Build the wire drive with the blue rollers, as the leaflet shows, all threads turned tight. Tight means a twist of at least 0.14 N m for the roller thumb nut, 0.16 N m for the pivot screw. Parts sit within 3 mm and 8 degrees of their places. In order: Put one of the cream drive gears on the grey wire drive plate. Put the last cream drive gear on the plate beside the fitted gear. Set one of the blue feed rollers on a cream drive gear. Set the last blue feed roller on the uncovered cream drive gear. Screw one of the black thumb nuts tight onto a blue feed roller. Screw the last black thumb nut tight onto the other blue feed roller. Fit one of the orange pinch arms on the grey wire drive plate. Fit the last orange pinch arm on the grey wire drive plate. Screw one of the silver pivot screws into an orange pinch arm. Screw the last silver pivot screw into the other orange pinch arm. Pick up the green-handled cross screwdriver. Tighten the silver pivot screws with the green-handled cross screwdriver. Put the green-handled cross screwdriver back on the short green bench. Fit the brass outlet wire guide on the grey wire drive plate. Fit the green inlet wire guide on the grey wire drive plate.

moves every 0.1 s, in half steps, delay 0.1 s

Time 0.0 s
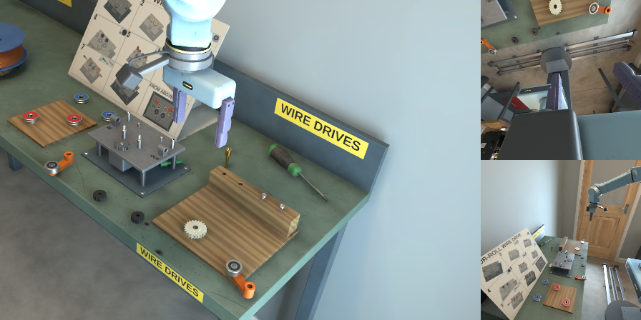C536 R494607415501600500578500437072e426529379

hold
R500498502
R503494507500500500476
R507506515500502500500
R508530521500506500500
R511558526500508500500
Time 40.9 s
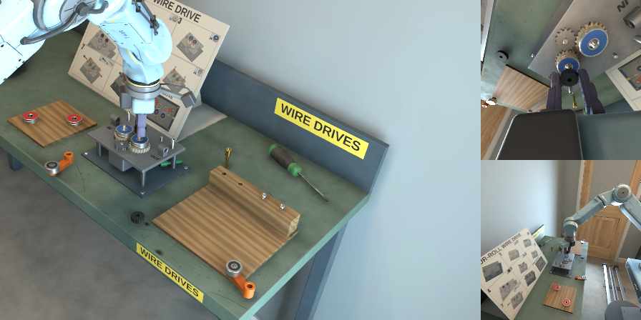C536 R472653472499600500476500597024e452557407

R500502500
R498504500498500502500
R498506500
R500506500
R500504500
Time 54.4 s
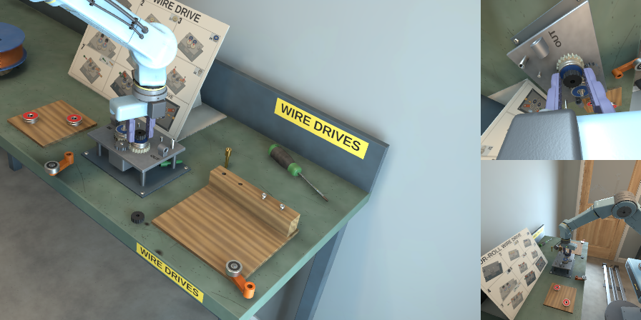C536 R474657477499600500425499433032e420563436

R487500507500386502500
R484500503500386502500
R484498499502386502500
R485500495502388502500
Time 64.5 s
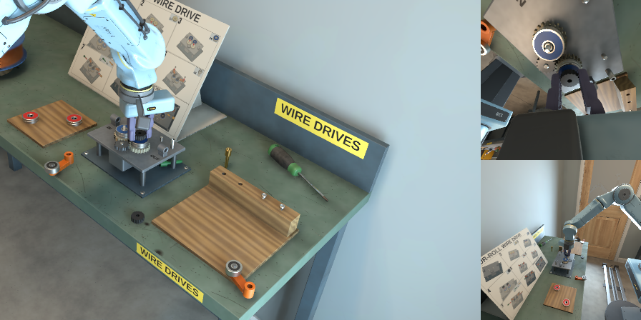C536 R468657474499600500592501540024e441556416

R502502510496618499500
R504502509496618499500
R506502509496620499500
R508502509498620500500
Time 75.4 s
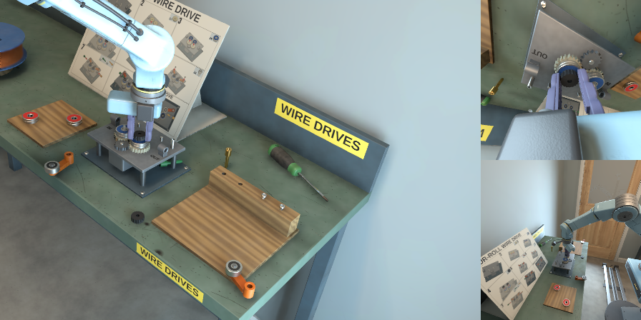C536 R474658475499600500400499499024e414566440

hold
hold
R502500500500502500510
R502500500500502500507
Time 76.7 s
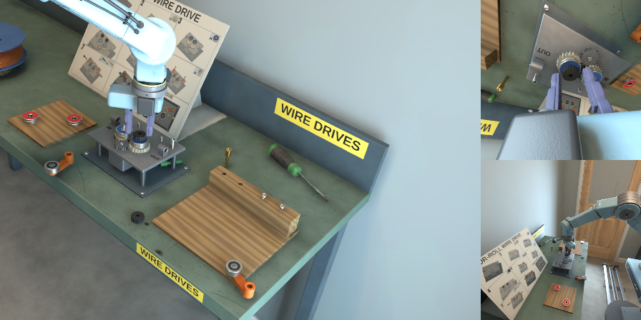C536 R474653473499600500400499497031e413563437

R507508431502424502500
R508520425500418500500
R506528426500414500500
R506536426502414500500
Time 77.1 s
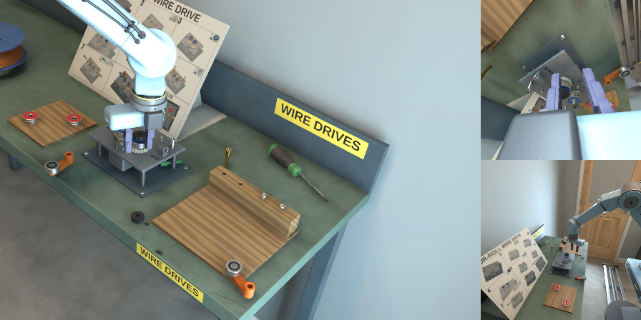C536 R476654459499600500416499446031e420554428

R507540429502416500500
R507538440500424500500
R505538452500434500500
R502534467500456500500
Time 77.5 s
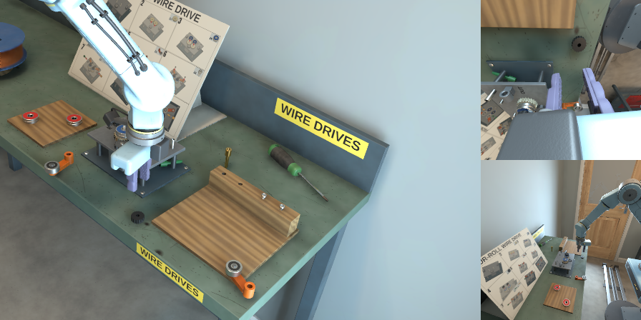C536 R477662444500600500463500407031e430551418

R500528480500476500500
R500516492500490500500
hold
hold
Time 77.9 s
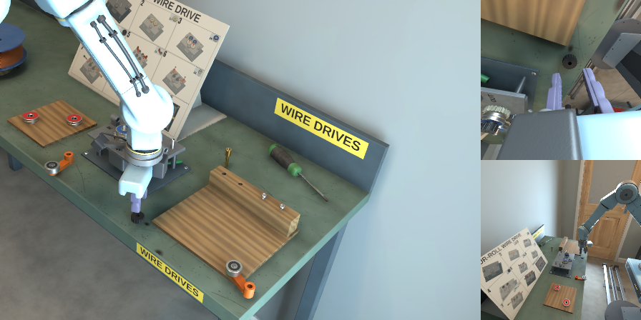C536 R478668439500600500485500401031e436552416

R500500500
R500502500
R500516498500500498500
R498532498498500498500
R498536498
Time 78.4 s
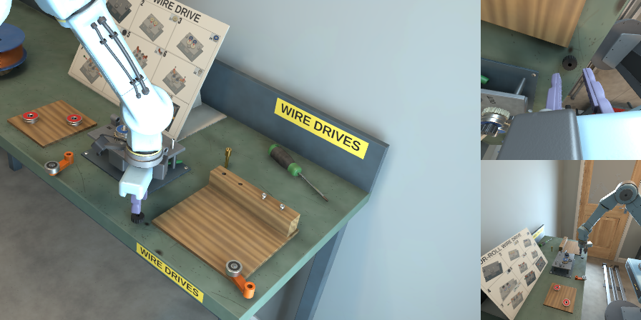C536 R478670439500600500485500401031e436553416

R500532500
R500526500
R500522500
R500512498
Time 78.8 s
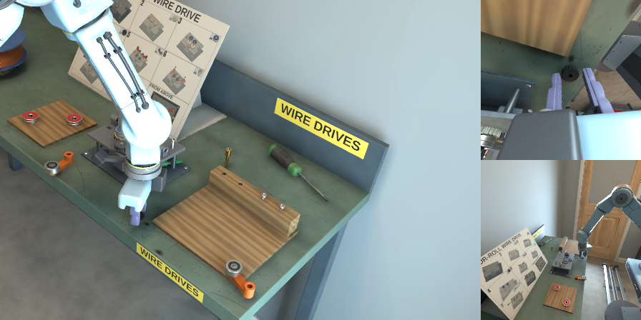C536 R478677439500600499485499401031e439557419

R499504496
hold
R500500498
R500500500500500498469
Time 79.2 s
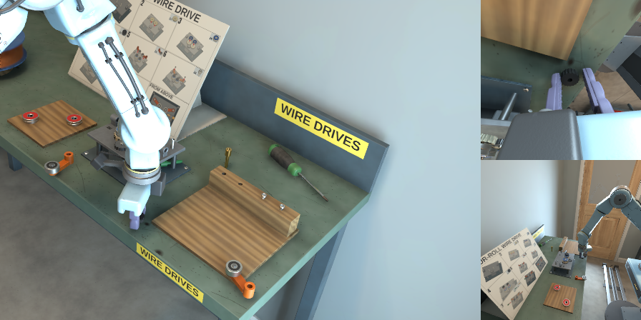C536 R477678438500600499485499401031e440558419

R500500500
R500500500500500500500
hold
hold
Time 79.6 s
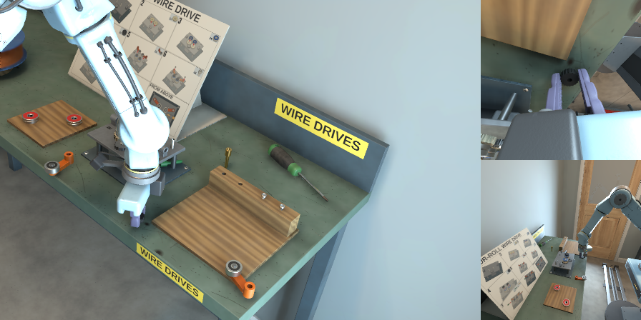C536 R477678438501600499485499401024e440558419

hold
R500484500500496500500
R498468502500488500500
R497464505500468500500
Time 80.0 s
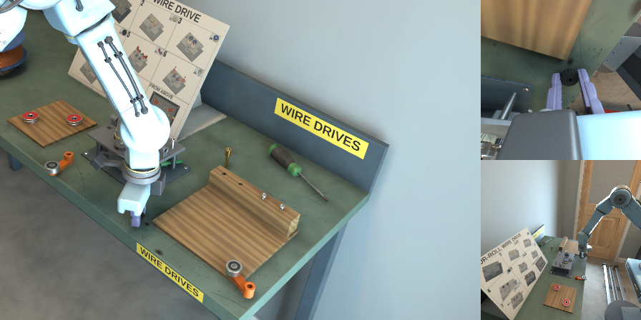C536 R478677438501600499486499401024e439557419

R498466509500446500500
R497466515500432502500
R494464520500422502500
R492464522500420500500
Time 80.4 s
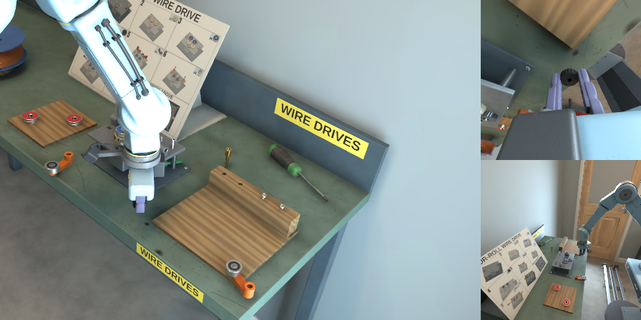C536 R477669440501600499523499403024e438552414

R492466524500418500500
R491468528500418502500
R489470530500420502500
R488472531500418500500
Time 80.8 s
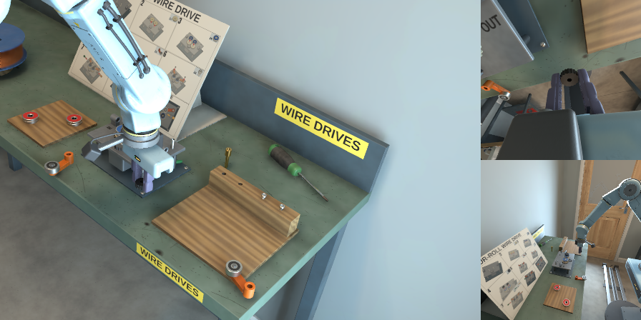C536 R475662445500600499575499433024e438548409

R488474533500418500500
R488476533500420502500
R488476533500420502500
R486478535502418500500
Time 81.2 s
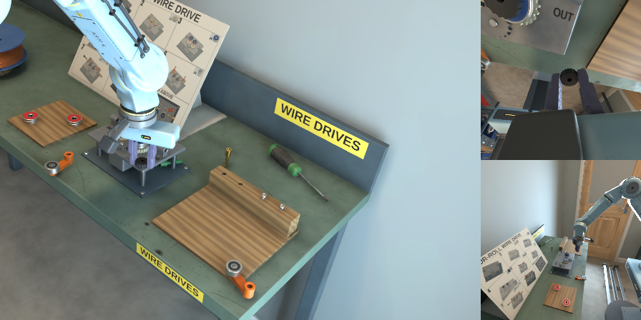C536 R472656452500600499599500489024e440547406

R487480537502418500500
R485482537500418502500
R487484537500420502500
R485486537500418500500
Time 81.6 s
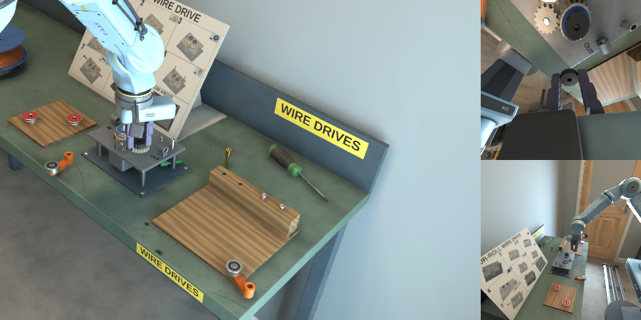C536 R470652459501600500591500541024e442548405

R485488537500418500500
R485490539502418500500
R487492539502420502500
R485498539500418502500
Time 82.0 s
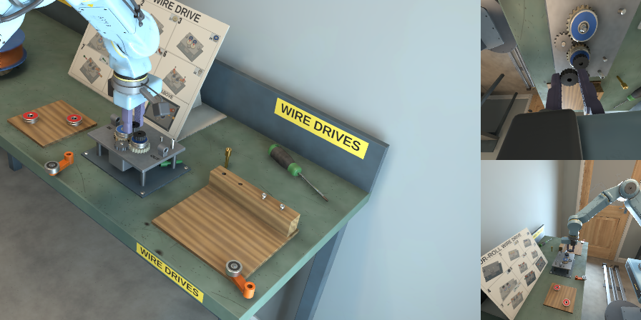C536 R466649468501600500543500590024e445551406

R487502537500422500500
R488508531500432500500
R490512524502444500500
R493520518502464502500
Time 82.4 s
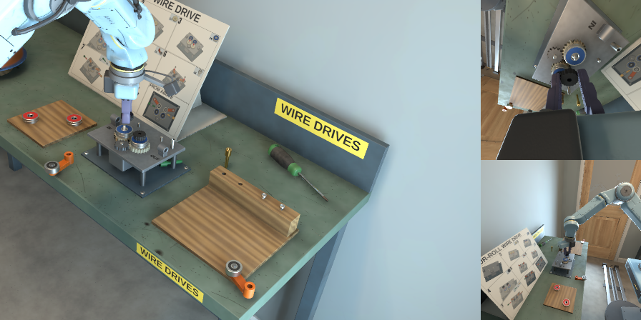C536 R464649476500600500493500600024e448556409

R496524511500480500500
R499518506500492500500
hold
hold
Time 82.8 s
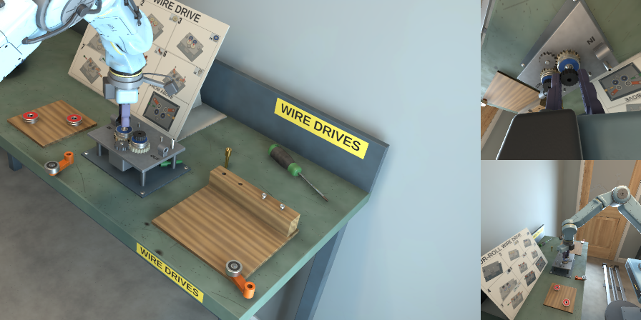C536 R462653479500600500469500595024e450559411

hold
hold
R498502500498500502500
R498504500
R498506500498500502500
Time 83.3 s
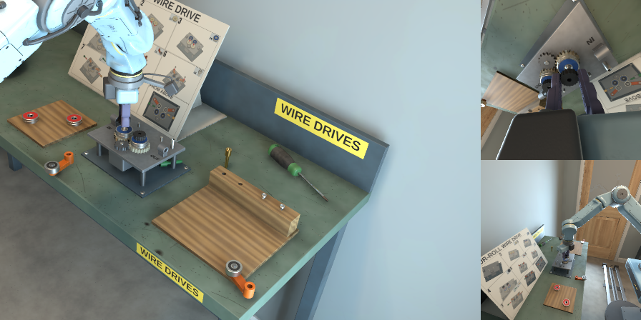C536 R462654479499600500469500595024e450559411

hold
R500504500
R500504500
R500504500
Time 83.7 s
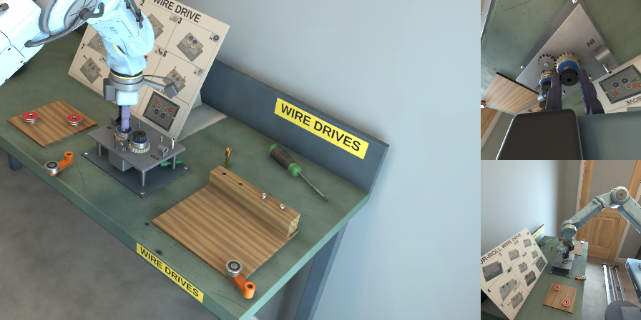C536 R462655479498600499469500595024e451560412

R500504500
R500504500
R500504500
R500504500
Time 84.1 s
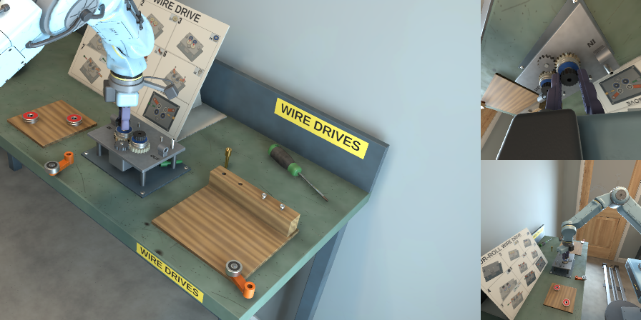C536 R462655479498600499469500595024e451561412

R500504500
R500504500
R498504500
hold
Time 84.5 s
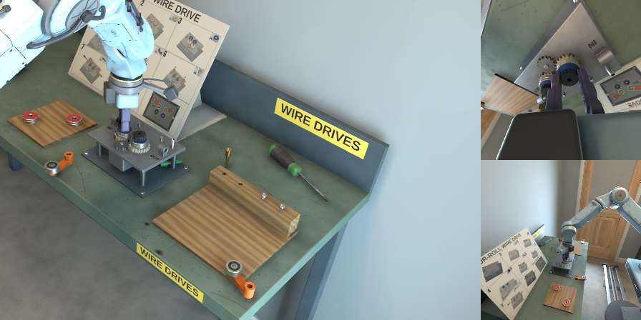C536 R462656479499600499469500595024e451561412

hold
R496502499498526500500
R492502500498558498500
R490502500498584498500
R488502500496600501500
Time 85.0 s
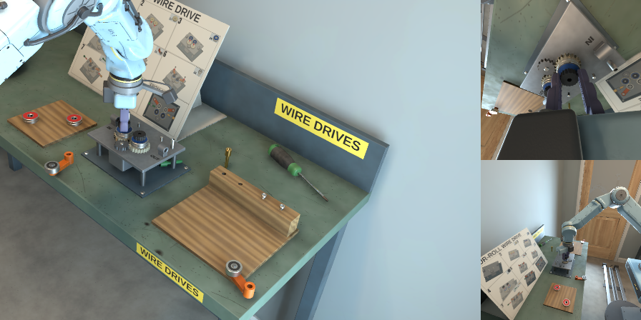C536 R462656479499600500489500599024e449560413

R488502502496606501500
R489502504496610499500
R489502506496610499500
R491502508496610501500
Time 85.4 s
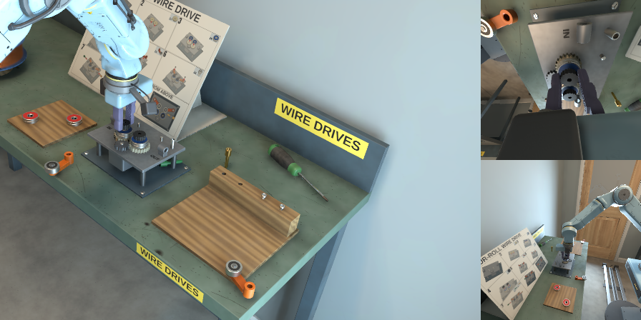C536 R459656480499600500562501579024e442557417

R494504509496610501500
R496504509496610501500
R498504509496612501500
R500504508496612501500
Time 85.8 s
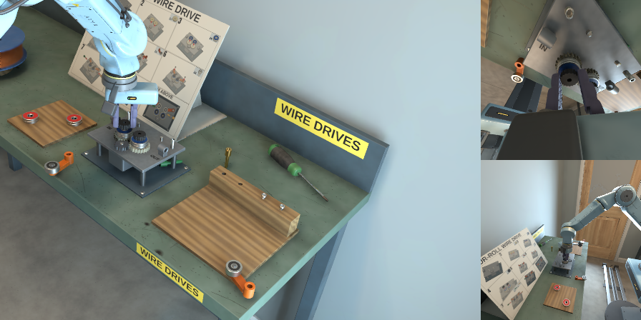C536 R458656482499600500600501509024e435557422

R501504508496610501500
R503504507496610501500
R505504505496612499500
R507504505496610499500
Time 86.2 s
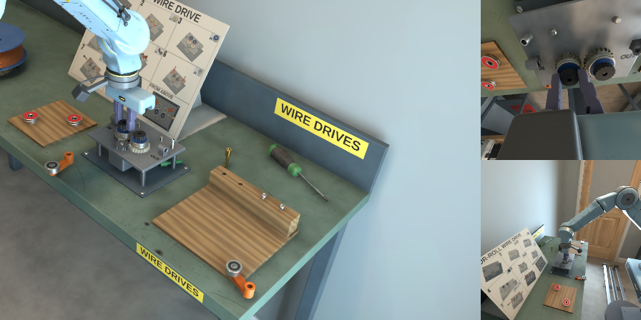C536 R459656484499600500581501441024e428558427

R509504502496610501500
R508504500498612500500
R508504499498610498500
R509506496496612499500
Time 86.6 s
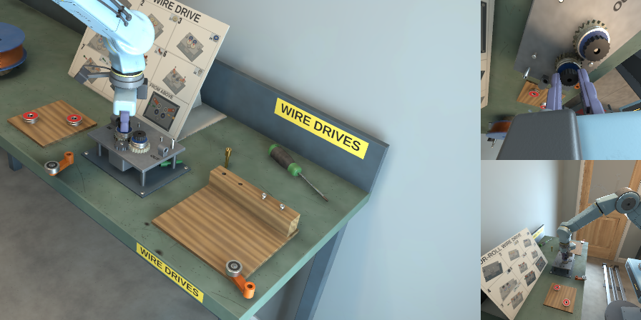C536 R461656485499600500512500401024e422560432

R509506492496612499500
R506506491496612501500
R504506489496612501500
R504506489496606499500
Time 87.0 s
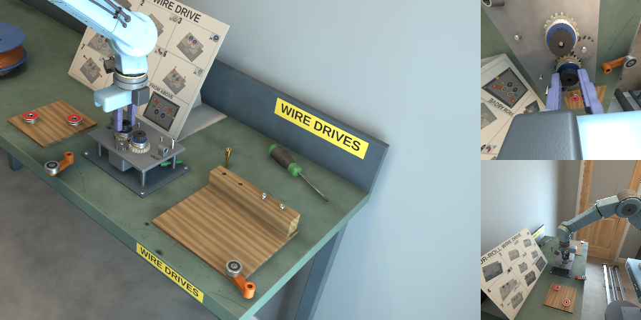C536 R464656484499600500428499431024e415562436

R502504489496592499500
R500504492498572500500
R499504494500540500500
R500504498498514500500
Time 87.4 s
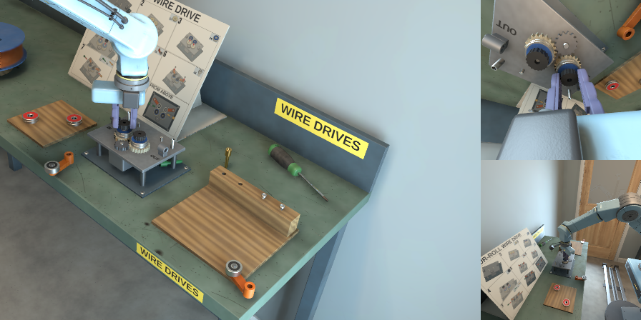C536 R464656482499600499400499491024e409565440

hold
R500504498500500500500
hold
hold
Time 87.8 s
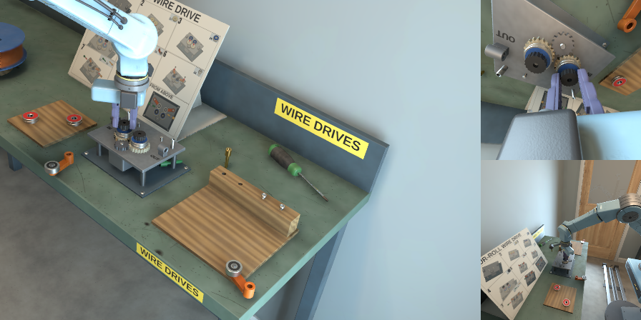C536 R464656482499600500400499498024e408565440

R500500500500500500500
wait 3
R500500500500500500510
R500500500500500500508
hold
hold
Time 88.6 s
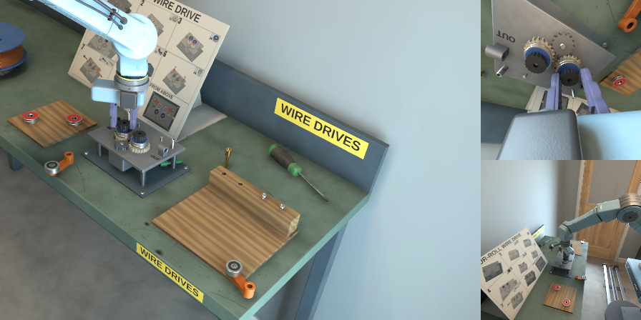C536 R464656482499600499400499498028e408565440

R500500500500498500500
R500502502500476500500
R503504506500446502500
R500504510500416502500
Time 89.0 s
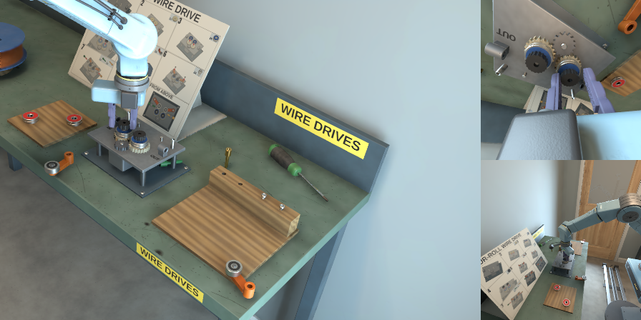C536 R464656482499600499400499495032e409565440

R496502513502394502500
R492500514502386502500
R490498512502382502500
R485500509502382502500
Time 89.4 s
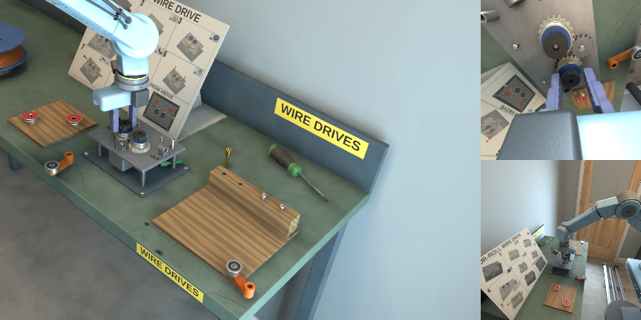C536 R464657485499600499432499426032e416563437

R485500505502382502500
R486500501500382502500
R483500497500384502500
R485500495502384502500
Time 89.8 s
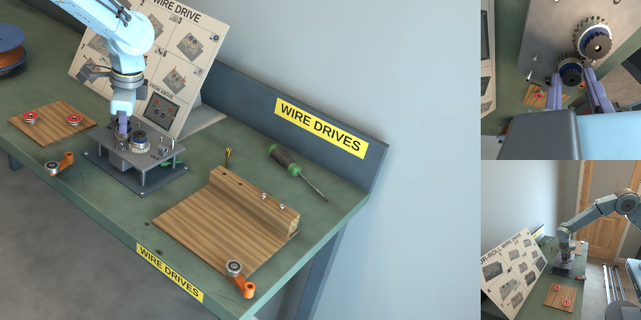C536 R461657486499600499515499401032e422560432

R486498492502382502500
R490498488502382502500
R491500485502382502500
R495500485502384502500
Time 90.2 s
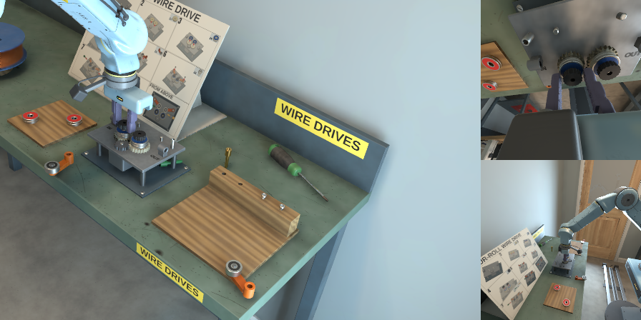C536 R458657485499600499580500439032e429558427

R499498486502382502500
R503498485502382502500
R505500485502384502500
R508500488502384502500
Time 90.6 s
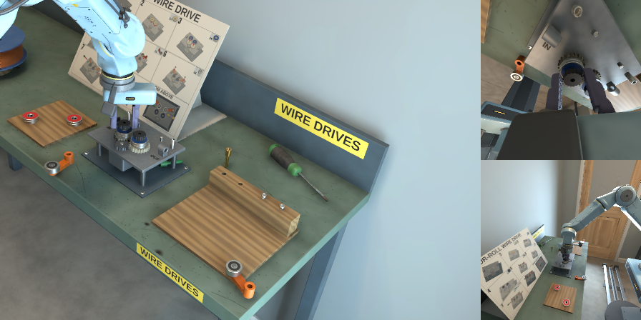C536 R458657481499600499594501534032e436557421

R510500490502386502500
R511500492502400502500
R509500494502418502500
R508500499500448502500
